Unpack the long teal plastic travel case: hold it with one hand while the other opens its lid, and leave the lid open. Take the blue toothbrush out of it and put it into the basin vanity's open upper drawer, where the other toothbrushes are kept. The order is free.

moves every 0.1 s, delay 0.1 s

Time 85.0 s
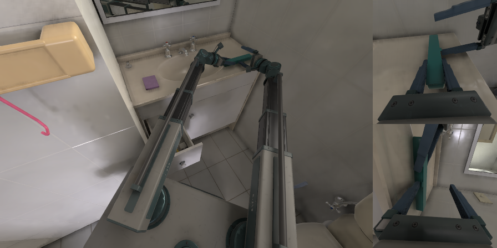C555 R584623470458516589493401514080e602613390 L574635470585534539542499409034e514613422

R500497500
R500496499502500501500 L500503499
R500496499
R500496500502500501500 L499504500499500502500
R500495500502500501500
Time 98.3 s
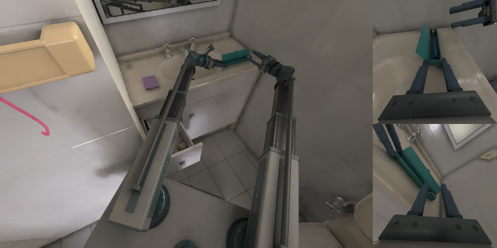C555 R596619462458509590555423533033e612613383 L561635465586536537540500408035e502613417

hold
hold
R501501499498500503500 L500493500501500496500
R503502499497501505500 L501483500501500491500
R505503499495501507500 L501471500502501486500
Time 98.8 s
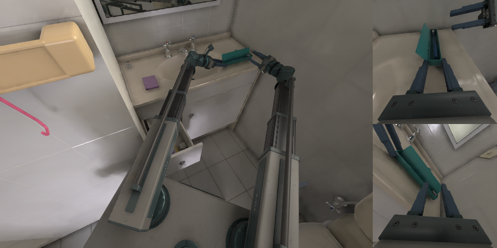C555 R597619462458510590557425535033e612613383 L561633465587532538541499409035e502613416

R505503499494501509500 L501462500504501482500
R505503500494502511500 L500456500507500480500
R505503501493502511500 L500456500508500481500
R505504503493502510500 L500462500507500484500
R504504503494502510500 L500471500506500487500
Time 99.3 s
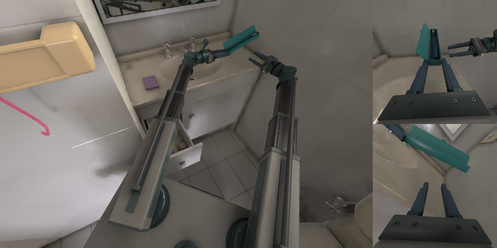C555 R599621462459512590570441540033e615613383 L562614465592501539539495408035e499613416

R503504503494502510500 L499483499504500493500
R504504504494502510500 L499495499504499499500
R504504505494502510500 L500503500505497503500
R503503504494502510500 L500509500507496507500
R503504504494502511500 L500515500511494512500
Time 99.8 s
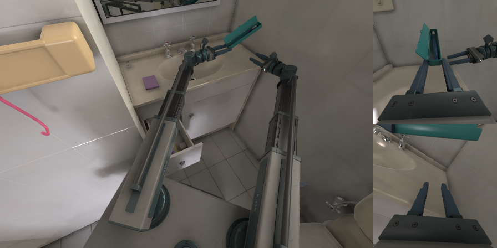C555 R602623464459515590581460543033e616613385 L562609465591493541541502409035e499613415

R503504505493502511500 L500520500514493517500
R503504505494502510500 L500523500514493519500
R503503505494502510500 L499524500513493519500
R503503505494503510500 L499524500513494520500
R503504505494503510500 L499525500512496521500
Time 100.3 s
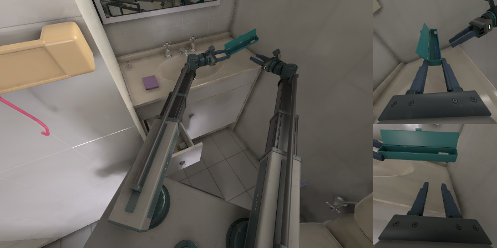C555 R604624467459518590588482544033e618613388 L562620465585510552545537419035e502613409

R502503504494502509500 L499523500510498519500
R502503503495502508500 L499520500508499516500
R502502502497502506500 L499516500506499513500
R501501502498501504500 L499511500504499509500
R500501501 L500506500502500504500
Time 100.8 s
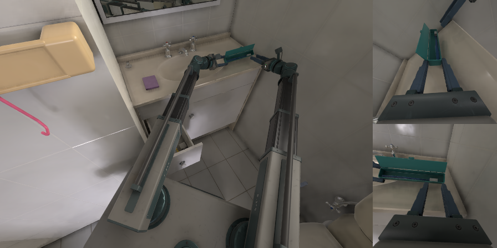C555 R605626469460520590591499541033e619613390 L561630465577527558533561428035e506613405

hold
L500500500500500500500
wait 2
R497501504499500500500
R495503508
R493504511498501500500
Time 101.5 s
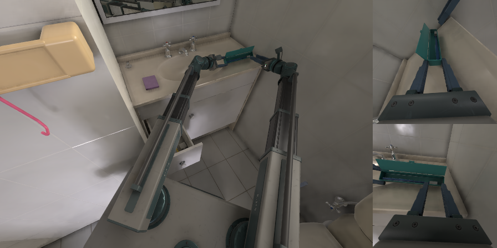C555 R605626470460520589591500541033e619613391 L562631466576528558531563429035e507613405

R493504512 L499500499
R493504512498500499500
R493504513
R494503511
R496502509499500500500
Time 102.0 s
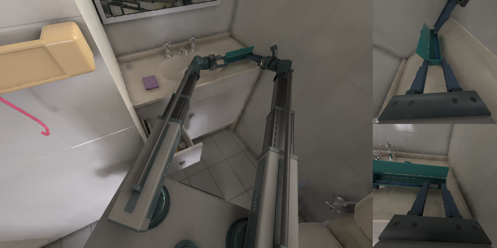C555 R601628476461524589592501540033e616613398 L561631465576528558531563429035e507613405

R497502506
R497502504
hold
R499501500500500500500
hold
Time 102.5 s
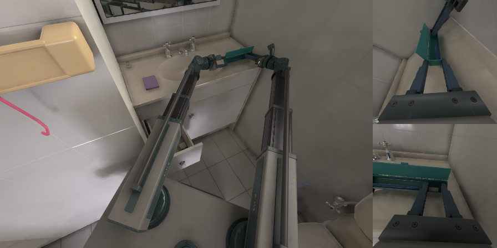C555 R600629479461525589592501540033e615613401 L561631465576528558531563429035e507613405

R500500500
R500500500500500500467
hold
hold
hold
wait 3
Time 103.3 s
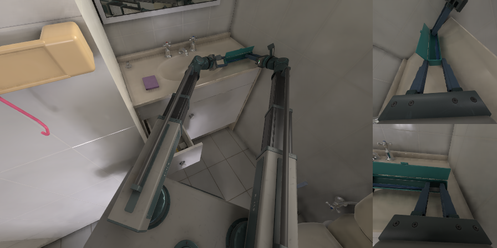C555 R600629480461525589592501540025e615613401 L561631465576528558531563429035e507613405

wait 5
R501496498502500500500
R502493495504500500500
R503490492505500501500
R504487490506500502500
R505486489506500502500
R505487487506500502500
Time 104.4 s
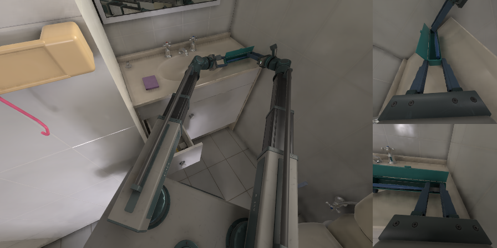C555 R601625477461518590592500540025e616613397 L561631465577528558531563429035e507613405

R505492480
R507497471
R511500459 L499500499497500497500
R514501449 L499501499493500495500
R512504443498500499500 L499501499489501492500
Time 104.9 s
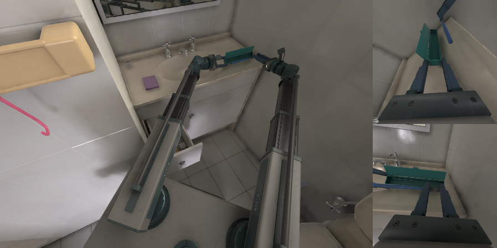C555 R605621463460513591592499540025e619613384 L561631465577528558532561428035e507613405

R508509444496500499500 L499501499486501491500
R501516445493502497500 L499501499485501490500
R493522447491503496500 L499501499485501491500
R487528449488503495500 L498502500484500491500
R482533453486503494500 L499502500484500492500
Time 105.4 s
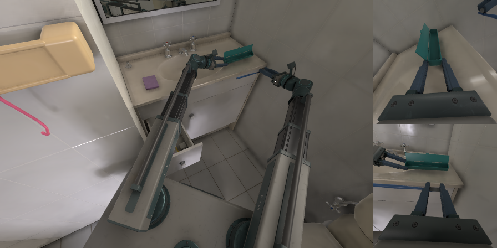C555 R608627434463522590593499538025e618613356 L561631465582529549538536415035e504613410

R477536457484504494500 L499502499484501493500
R473538459482504494500 L499503499485501493500
R470540462480503493500 L498504499486500495500
R467541466479502493500 L499506499489500498500
R464541469478502493500 L499508500493500501500
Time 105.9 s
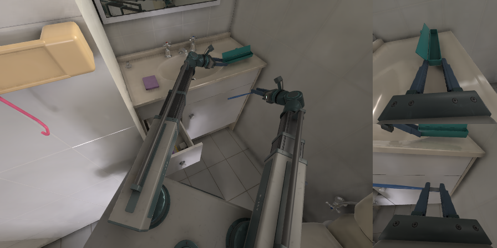C555 R595646411473552581595500532025e600613338 L561633465586531540541505409035e501613415

R462539471477502493500 L500508500497500503500
R460537474476501493500 L500506500499500502500
R461533477477500493500
R466527481479500493500 L499501500500500500500
R471520484482500494500
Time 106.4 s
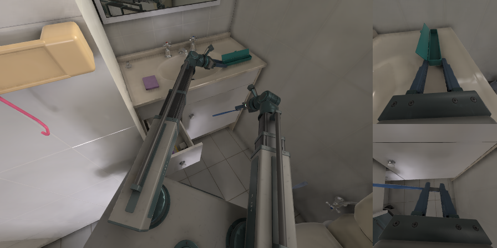C555 R575665396484583553596500530025e578613339 L561635465585536538540500409035e502613416

R477514488487499496500
R483509491491499498500
R491505495495500499500
hold
hold
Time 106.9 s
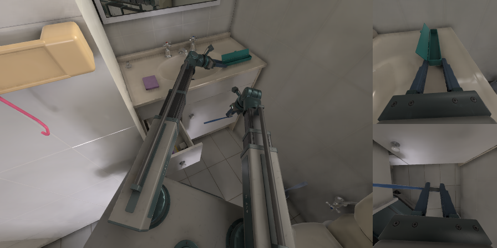C555 R564672390490594533595499530025e566613344 L561635465585536538540500409034e502613416

hold
hold
hold
L500501500
hold
hold
L500501500500500500512
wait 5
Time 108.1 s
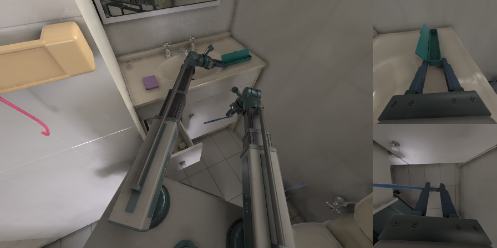C555 R564672390490594533595500530025e566613344 L561635465585536538540500409044e502613416

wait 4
L498501499
L494500497
L490500495
L487499494500500499500
L486496491501500498500
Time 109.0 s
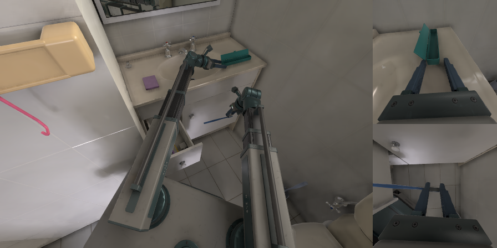C555 R564672390490594533595500530025e566613344 L558635464585536538541500409046e500613415

L485492485502500496500
L486491472502500496500
L488492456502499496500
L490494445
L491495442501499498500
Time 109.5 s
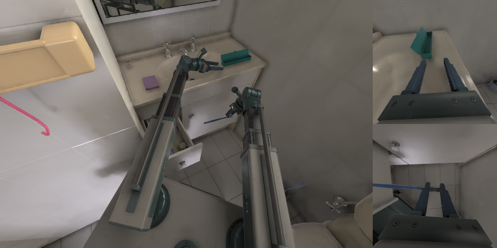C555 R564672390490594533595500530025e566613344 L551632451587530539541500409046e492613402

L493498442500501499500
L495503442499502501500
L497511443498504504500
L499520443495507508500
L499529446493509512500
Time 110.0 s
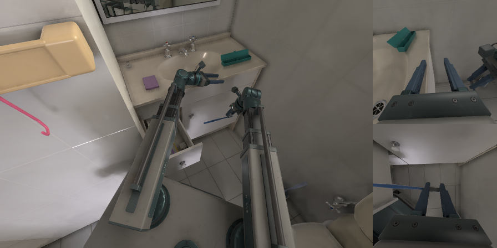C555 R564672390490594533595500530025e566613345 L548632420588531537539500408046e488613372

L498536450491510516500
L494540455489510518500
L490541461489509520500
L486540466489508521500
L482537470488507521500
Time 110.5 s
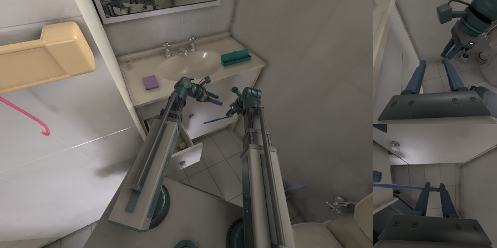C555 R564672390490594533595500530025e566613345 L546650394579559516524493403046e490613360

L478534473488505522500
L475530476489504522500
L472527478489503522500
L469523480490501523500
L469518482491500522500
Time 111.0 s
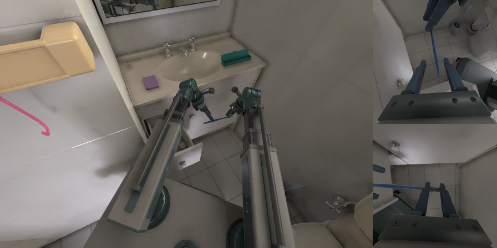C555 R564672390490594533595500530025e566613345 L534667380550586494521481404046e495613360

L472513484492500519500
L477509488494500515500
L482505492496499511500
L489503495498499508500
L495501498
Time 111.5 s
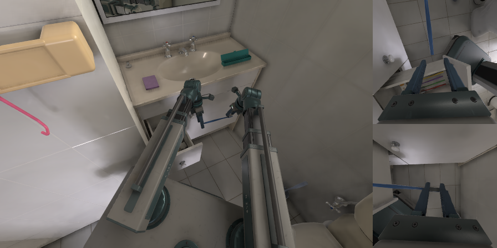C555 R564672390490594533595500530025e566613344 L520673373521596483528477407046e499613359

hold
L500500500
hold
L504500502500500500484
L511500505
L519500508
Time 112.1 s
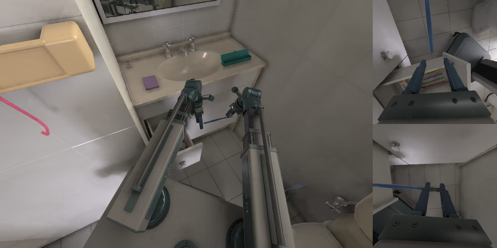C555 R564672390490594533595500530025e566613344 L520674372518597482529477407046e500613360

L523500510
L525500510
L527500509
L524500508
L518500506
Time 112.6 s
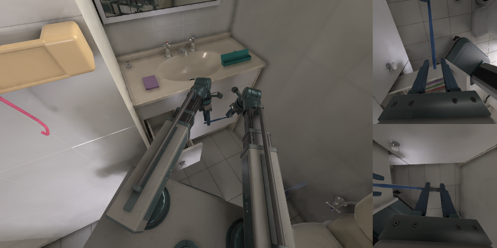C555 R564672390490594533595499530025e566613344 L532674377518597482529477407030e511613365

L511500504
hold
hold
hold
L500500500500500499470
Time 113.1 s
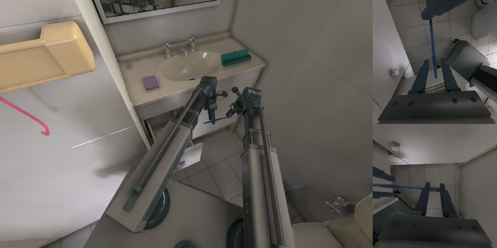C555 R564672390490594533595500530025e566613344 L537674379518597482529477407030e515613367

hold
hold
hold
hold
hold
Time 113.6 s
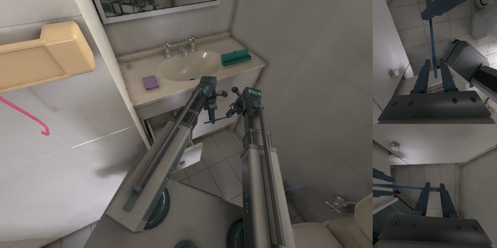C555 R564672390490594533595500530025e566613344 L537673379519597482529477407018e515613367

hold
hold
hold
hold
hold
R500500500500500500517
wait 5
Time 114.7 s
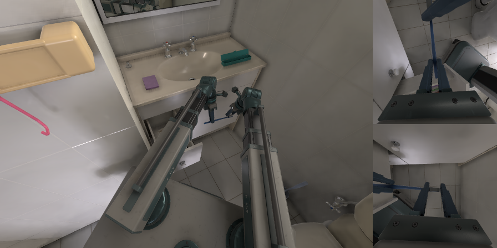C555 R564672390490594533595500530036e566613344 L537673379519597482529477407010e515613367

R502498496503501501500
R506495491506501502500
R515492484509502503500
R523491479510504503500 L498501500501501500500
R529491476508506502500 L491501502503506500500
